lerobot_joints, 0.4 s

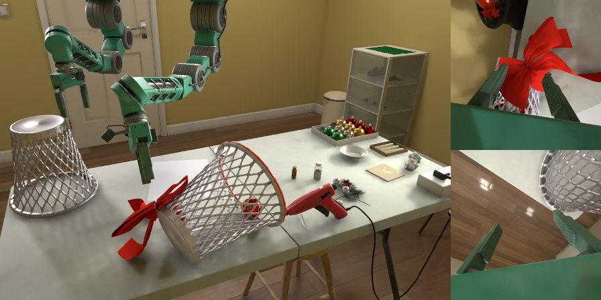R joints -10 -45 92 72 114 160 -145, 375 -153 233, 1 7 -100, 100 -7 1, 104. L joints -2 17 48 39 129 90 -75, 695 309 194, 46 39 -80, -61 -52 -60, 68. Torso joints 443. Base. Camera 1401 744 665, -86 -27 -43, -30 95 -1
{"right_j1.pos": -10.0, "right_j2.pos": -45.0, "right_j3.pos": 91.6, "right_j4.pos": 71.8, "right_j5.pos": 113.6, "right_j6.pos": 160.2, "right_j7.pos": -144.7, "right_grip.pos": 100, "left_j1.pos": -1.9, "left_j2.pos": 17.1, "left_j3.pos": 47.6, "left_j4.pos": 38.8, "left_j5.pos": 128.9, "left_j6.pos": 90.4, "left_j7.pos": -74.7, "left_grip.pos": 65, "t1.pos": 443.5, "forward.pos": 0.0, "left.pos": 0.0, "turn_left.pos": 0.0}

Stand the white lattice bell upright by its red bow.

{"right_j1.pos": -10.0, "right_j2.pos": -45.0, "right_j3.pos": 91.7, "right_j4.pos": 71.8, "right_j5.pos": 113.6, "right_j6.pos": 160.3, "right_j7.pos": -144.8, "right_grip.pos": 100, "left_j1.pos": -1.9, "left_j2.pos": 17.3, "left_j3.pos": 46.4, "left_j4.pos": 38.8, "left_j5.pos": 128.6, "left_j6.pos": 88.2, "left_j7.pos": -72.6, "left_grip.pos": 65, "t1.pos": 443.5, "forward.pos": 0.0, "left.pos": 0.1, "turn_left.pos": 0.0}
